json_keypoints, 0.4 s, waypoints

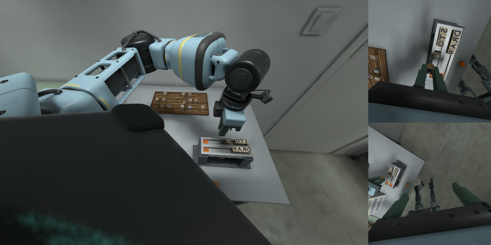R 402 -158 394, 0 0 -100, 0 -100 0, 110. L 427 158 139, 0 1 -100, -73 -68 -1, 17. Base. Head 50 51. Camera 172 57 479, 41 48 -78, 76 -65 0
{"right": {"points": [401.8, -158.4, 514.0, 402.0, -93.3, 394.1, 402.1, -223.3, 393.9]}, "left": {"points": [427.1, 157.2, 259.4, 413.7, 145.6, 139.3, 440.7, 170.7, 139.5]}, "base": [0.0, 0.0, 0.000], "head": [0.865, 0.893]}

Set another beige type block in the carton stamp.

{"right": {"points": [402.0, -158.0, 513.9, 402.1, -92.8, 394.0, 402.2, -222.8, 393.8]}, "left": {"points": [420.4, 139.2, 237.8, 413.9, 132.2, 117.8, 427.9, 146.5, 117.9]}, "base": [-0.1, 0.1, 0.000], "head": [0.863, 0.892]}
